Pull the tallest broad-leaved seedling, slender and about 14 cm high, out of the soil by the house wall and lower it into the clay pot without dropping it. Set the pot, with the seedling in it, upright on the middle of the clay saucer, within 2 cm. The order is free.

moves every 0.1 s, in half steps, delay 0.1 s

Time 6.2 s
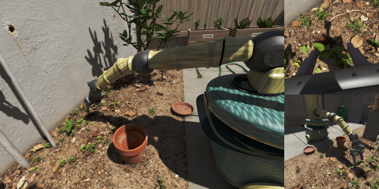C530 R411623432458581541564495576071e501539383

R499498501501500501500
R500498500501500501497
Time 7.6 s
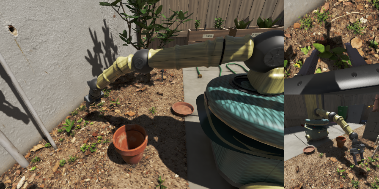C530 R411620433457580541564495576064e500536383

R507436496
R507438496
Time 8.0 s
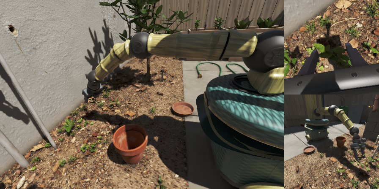C530 R412608432457580541564495576064e500520383

hold
hold
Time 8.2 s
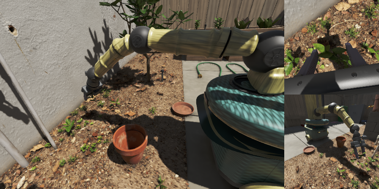C530 R412604432457580541564495576064e500516383

hold
R512484480497494500500
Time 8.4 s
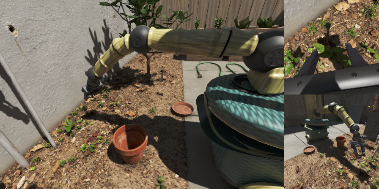C530 R412605432457580541564495576064e500516383

R528468460497484500500
R541452444497478503500
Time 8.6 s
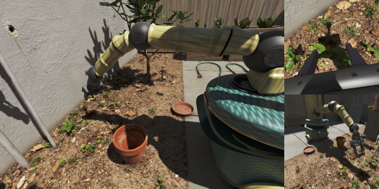C530 R414602429456581539562496579064e500513383

R551450435497474503500
R554442429494472503500
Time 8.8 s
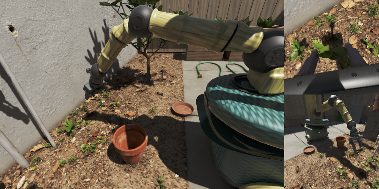C530 R419597423451580534555498584064e502501380

R557444426494472503500
R557444423494470503500
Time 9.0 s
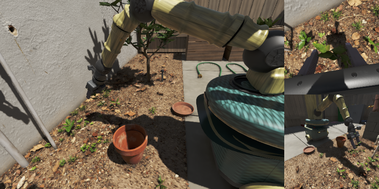C530 R425591415447580527546500589064e504490376

R557446420496470501500
R561456422496472501500e537428475
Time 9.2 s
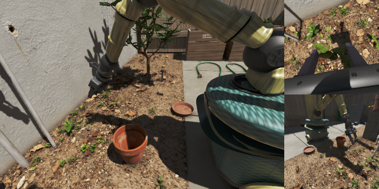C530 R431585407443580520535502594064e507479372

R564470416496472501500e532440470
R565484415496474501500e523454461
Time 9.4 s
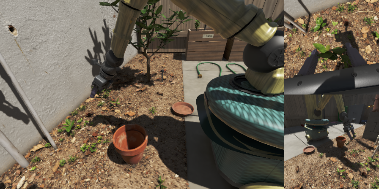C530 R437581398441580513526503597064e511471369

R567496414496476501500e516466456
R568502412496476501500e514474456
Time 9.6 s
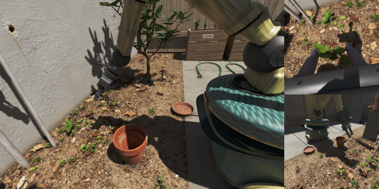C530 R444579389440580506516505599064e514466364

R567504414497476503500e512478461
R568504412497476503500e511482465
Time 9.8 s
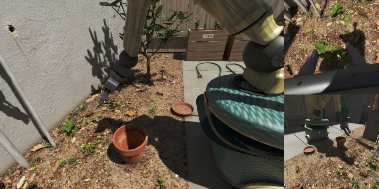C530 R452579379439579500508506600064e515463359

R568502415496478501500e509484466
R568504415496478501500
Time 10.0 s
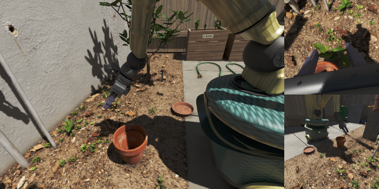C530 R459580370438578494499507600064e517461355

R568504418496476501500
R561504428496480501500
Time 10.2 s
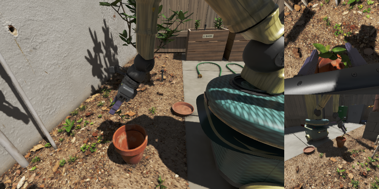C530 R466580360438578487491509599064e517459351

R546502442497484503500
R528502465499490501500
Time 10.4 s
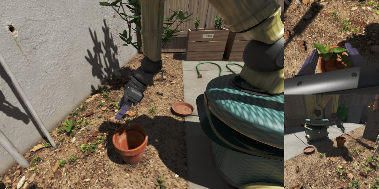C530 R472580353439577482484510598064e518459348

hold
hold
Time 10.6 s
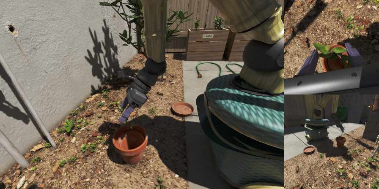C530 R475580350439576480481510598064e518459346

hold
R500522500
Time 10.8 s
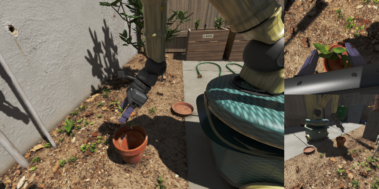C530 R475581350439577480481510598064e518459346

R500546500
R500564500
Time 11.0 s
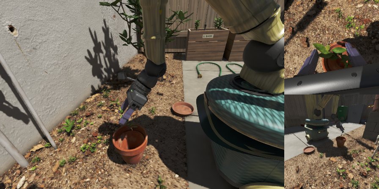C530 R475584350439577480481510598064e516460346

R500570500
R501576499
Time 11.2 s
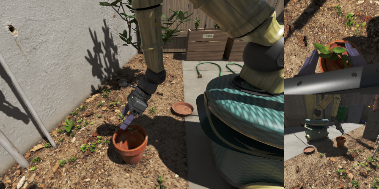C530 R475591350439577480481510598064e511467346

R501578499
R501576499
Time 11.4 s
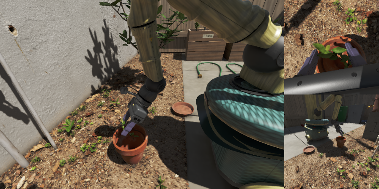C530 R475599350439577480481510598064e506475346

R501572499
R500558500
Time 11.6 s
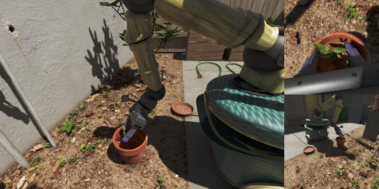C530 R475608350439577480480510598064e501484345

R500544500
R500532500
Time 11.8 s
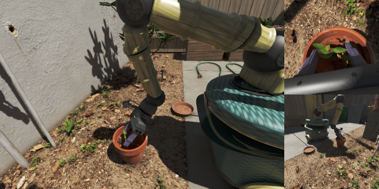C530 R475614350439577480481510598064e498492345

R500528500
R500518500
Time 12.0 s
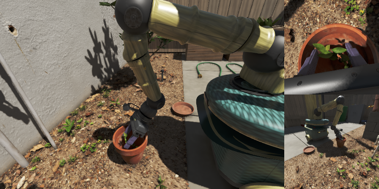C530 R475617350439577480480510598064e496496345

R500506500500500500508
R500500500
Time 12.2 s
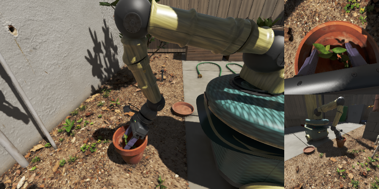C530 R475619350439577480480510598064e496498345

hold
hold
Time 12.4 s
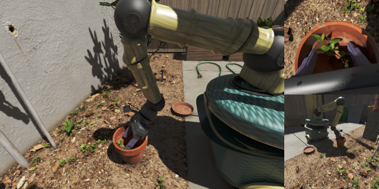C530 R475619350439577480480510598072e496498346

hold
hold
R508472503
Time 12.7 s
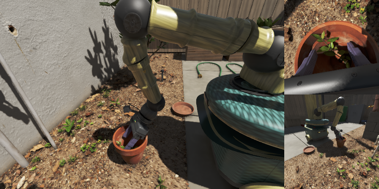C530 R475619350439577480480510598072e496498345

R515446507500500500487
R518430519503500494500
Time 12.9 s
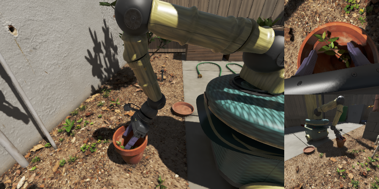C530 R476615350439577480481510598072e496496346

R521432533506498489470
R516454557512498480500
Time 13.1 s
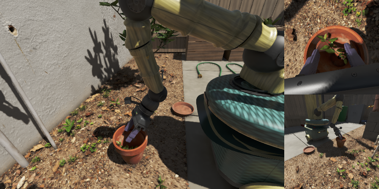C530 R478607352441579481481509598048e499488347

R510484577517498475500
R507504577517498475500
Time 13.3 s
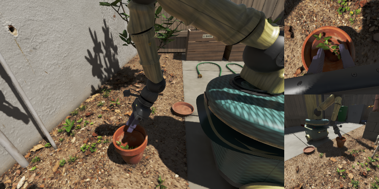C530 R480604359448584485481506598036e503479349

R506512564513500479500
R503510538507500487500
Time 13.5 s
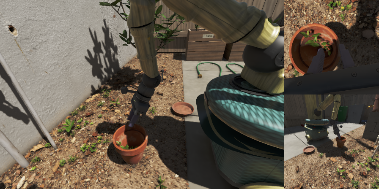C530 R481605367456589489480502598036e505476352

hold
hold
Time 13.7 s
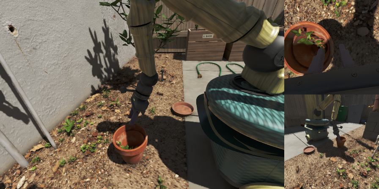C530 R481605371459591491480501598036e505476354

hold
hold
hold
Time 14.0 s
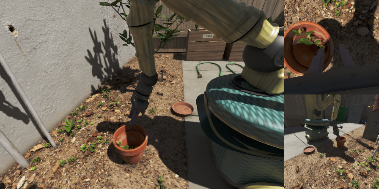C530 R481606371459591491480501598036e505476354

R499500499
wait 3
R493518498
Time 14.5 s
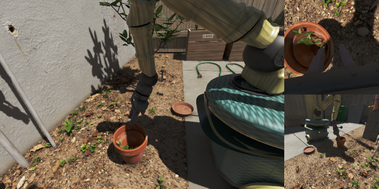C530 R481606370459591491480501598036e505476354

R485538495501500501500
R482546495
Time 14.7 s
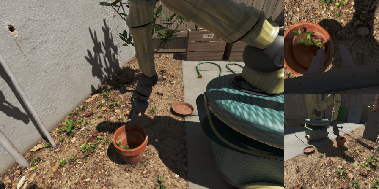C530 R480607370459591491480501598036e504478354

R483542497
R490526498
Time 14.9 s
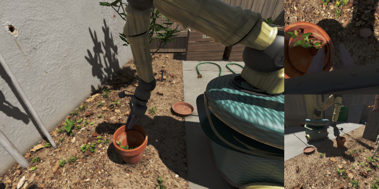C530 R478612370458591492480500598036e502483353

R496508499
hold
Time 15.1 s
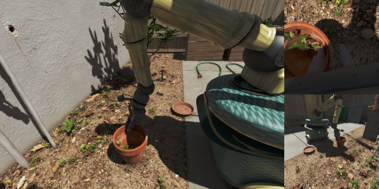C530 R477616370459591492480500598036e500487353

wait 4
R499498501
hold
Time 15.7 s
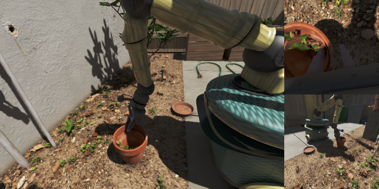C530 R477616370458591492480500598036e500487353

hold
hold
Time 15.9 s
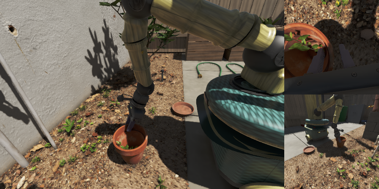C530 R477615370458591492480500598036e500486353

R500500500501500499464
hold
hold
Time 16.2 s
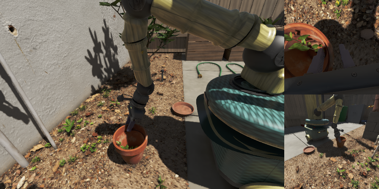C530 R477616370459591492480500598029e500486352

hold
hold
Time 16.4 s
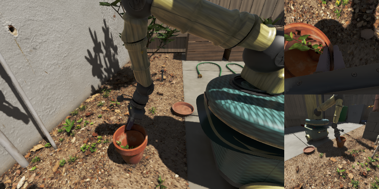C530 R477616370459591492480500598010e500486352

hold
R500488503499500501500
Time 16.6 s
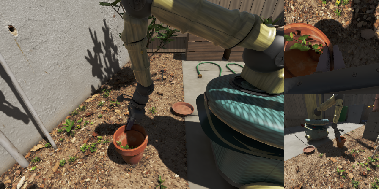C530 R477616369459591492480500598010e500486352

R500470503497500500500
R500452503494500500500
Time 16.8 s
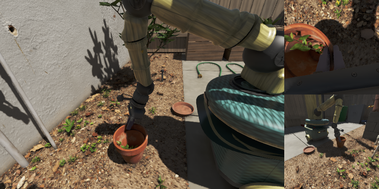C530 R477614370459591492480500598010e500486353

R500440497490500498500
R501440499490500498500
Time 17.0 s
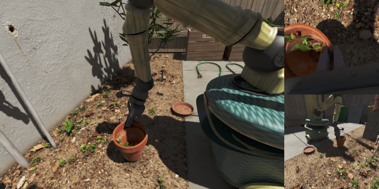C530 R477609370460591491480501598010e503481354

R501440499490500501500
R501456499
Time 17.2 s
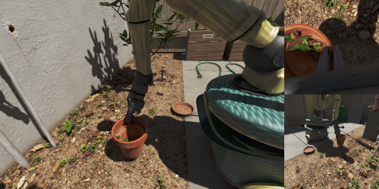C530 R477603370460591489480504598010e507475357

R501476501
hold
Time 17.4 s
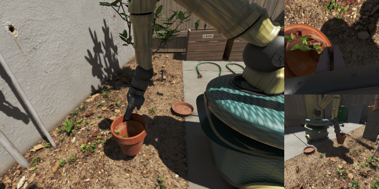C530 R477599370460591488480504598010e510470359

hold
R500496497494500500500
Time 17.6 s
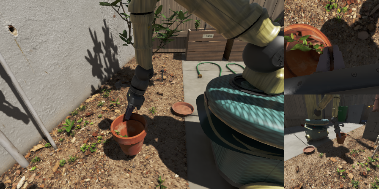C530 R477599370459591488480504598010e510470358

R504494501493502498500
R517492520493508498500
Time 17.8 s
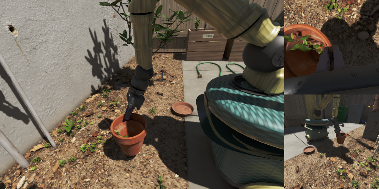C530 R477599370460591487480505598010e510470359

R533490543494514500500
R548488565496522499500
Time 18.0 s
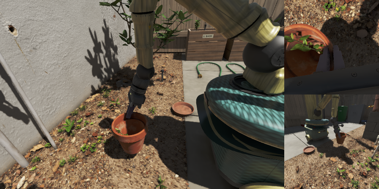C530 R479599373459591488484506599010e511470361

R559488576496526499500
R563488580496528499500
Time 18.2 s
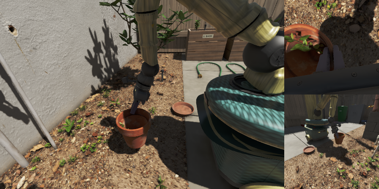C530 R485598381459591491493506600010e512469364

R569490581496528499500
R572488578496530499500
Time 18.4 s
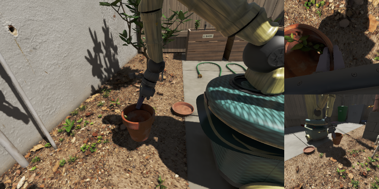C530 R492597389458591495504507600010e514468370

R575490575496530499500
R575492572497530500500
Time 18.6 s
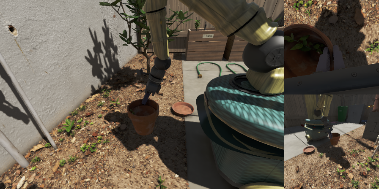C530 R500596398459591500515507599010e516468375

R578494569497530500500
R582494568496530499500
